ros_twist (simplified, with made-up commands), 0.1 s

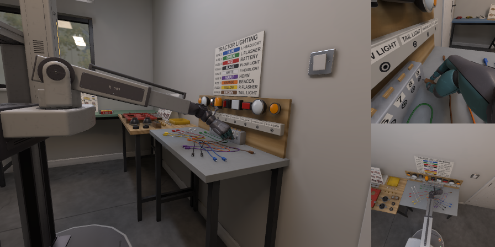R 853 113 823, 63 13 -77, 21 -98 0, 0, tips 17 38 122, 16 60 122, 7 33 70, -8 29 63, -17 31 55. Base. Camera 365 -831 1074, 23 96 -17, 97 -23 2

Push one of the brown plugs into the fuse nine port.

twist: {linear: {x: 0.023, y: 0.002, z: -0.001}, angular: {x: 0.00, y: 0.00, z: 0.00}}
gripper: {position: 0.000}
thumb: {thumb_x: 0.000, thumb_y: 0.000, thumb_z: 0.000}
index: {index_x: -0.009, index_y: 0.002, index_z: 0.010}
middle: {middle_x: 0.000, middle_y: 0.000, middle_z: 0.000}
ring: {ring_x: 0.000, ring_y: 0.000, ring_z: 0.000}
little: {little_x: 0.000, little_y: 0.000, little_z: 0.000}
cmd_vel: {linear: {x: 0.000, y: 0.000}, angular: {z: 0.00}}
